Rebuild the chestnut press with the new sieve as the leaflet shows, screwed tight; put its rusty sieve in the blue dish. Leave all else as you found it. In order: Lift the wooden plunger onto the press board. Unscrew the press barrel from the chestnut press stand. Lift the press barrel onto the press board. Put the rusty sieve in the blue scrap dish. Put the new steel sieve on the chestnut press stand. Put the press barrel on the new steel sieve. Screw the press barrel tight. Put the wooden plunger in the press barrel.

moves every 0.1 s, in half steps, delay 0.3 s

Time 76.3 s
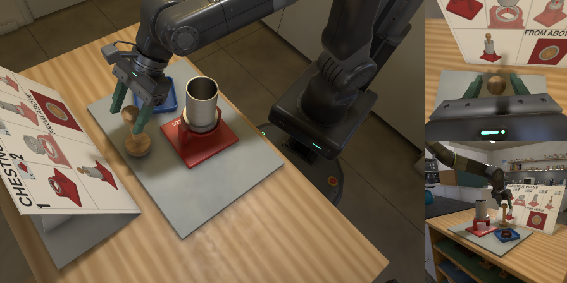C558 R463644345463584461428500569062e567557391

R503500501
hold
hold
R503498501501500502460
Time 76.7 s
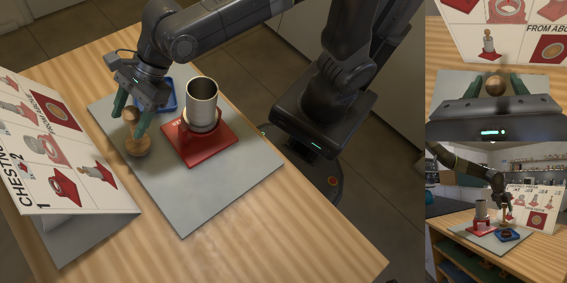C558 R463646345463584461428500569062e567557391

R503498501501500502460
R503498501500500500460
hold
R501498502500500500460
R503498501500500500463
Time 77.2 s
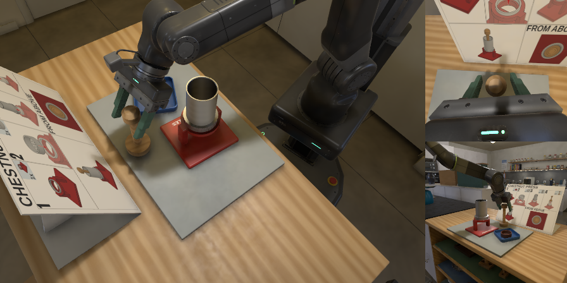C558 R464646345462584461428500569057e567557391

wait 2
R503484501
R503456501
R503426501
R503406501
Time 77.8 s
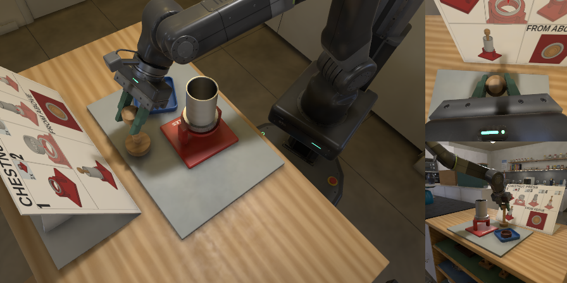C558 R464646345462584461428500569037e567557391

R503396501
R504392500
R514394503
R531400508
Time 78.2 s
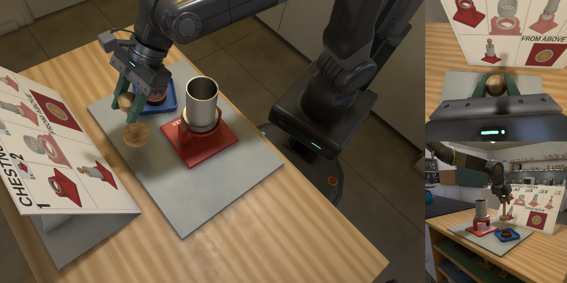C558 R464630345462584461428500569037e572555394

R555412515498498501500
R574428519498496501500
R588444522500494500500
R594454525
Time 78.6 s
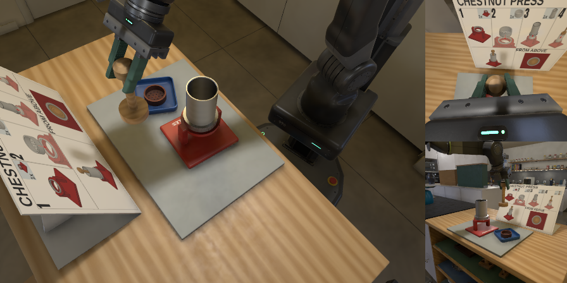C558 R468608346462584461428500569037e581552398

R597462526500496500500
R597472526500494500500
R577492520
R544518512
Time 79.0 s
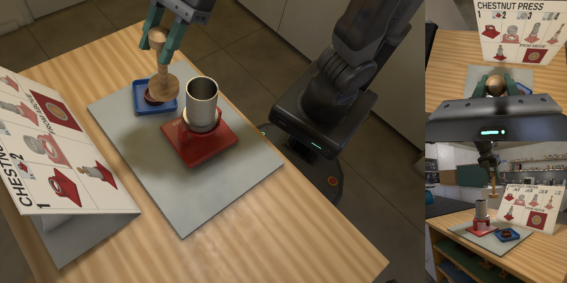C558 R486596351463584459426500567037e598549407

R517530504
R504522500
R502508499
hold
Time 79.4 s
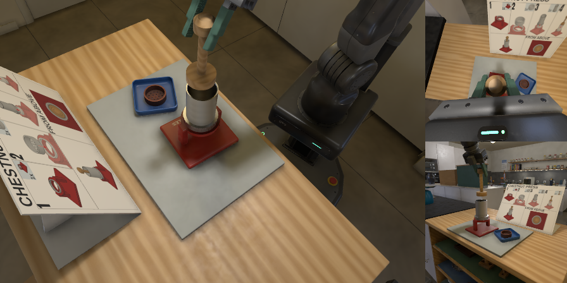C558 R500597355464584459424500565037e608549412

R500500500
hold
hold
hold
hold
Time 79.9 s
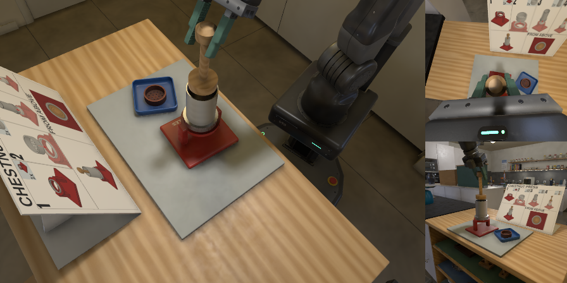C558 R500599355464584459424500565037e608549412

R502500499
hold
R500500500
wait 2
R502508499
R502518499
R500524500
R501526502502500499500
R501540502
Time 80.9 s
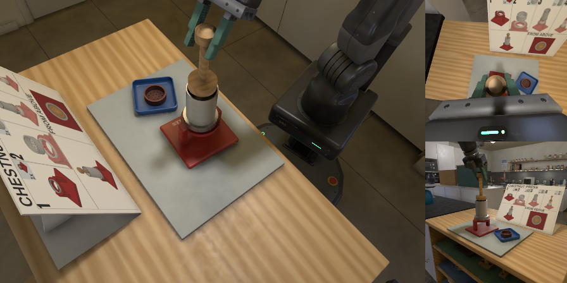C558 R500601355464584459424500565037e608549412

R502556499
R502564499
R502562499
R501548502
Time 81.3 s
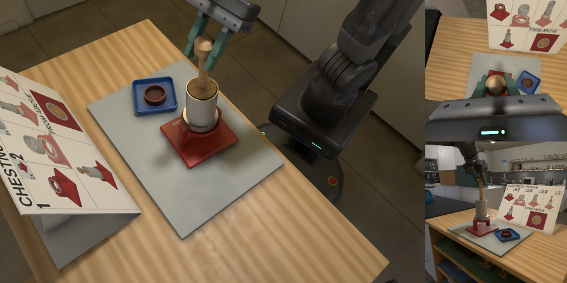C558 R500610355465584459424500565037e607549412

R501532502
R501518502
R502510499
hold
